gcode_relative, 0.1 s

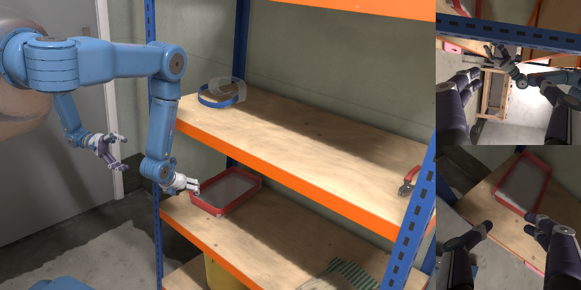R 518 -271 666, 68 -4 -74, 29 -91 31, 53, tips 0 -36 145, 12 34 146, -12 34 146. L 492 -20 757, -1 -100 -4, 8 -4 100, 93, tips 0 55 146, 12 -55 147, -12 -55 147. Camera -402 -839 1404, 80 39 -45, 46 -89 4

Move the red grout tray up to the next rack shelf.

T1 G91 G1 X8.2 Y-9.5 Z-8.1 A2.7 B-1.3 C-3.7 S53.7
T2 G91 G1 X-5.3 Y-7.6 Z-10.3 A-1.3 B-0.5 C2.9 S93.4
